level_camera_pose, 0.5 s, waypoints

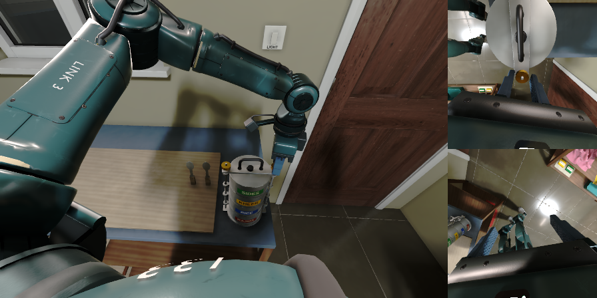R 448 233 0, -1 100 0, 62 1 -78, 110. L 145 366 328, 1 100 0, 28 -1 96, 33. Base. Head 23 43. Camera 612, 0 68 73, 100 0 0
R612558250499600500562501422110 L536591332501600500528499596033 B500500500 E500500

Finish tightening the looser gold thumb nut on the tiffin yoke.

L536591332501600500530499595000 E499500
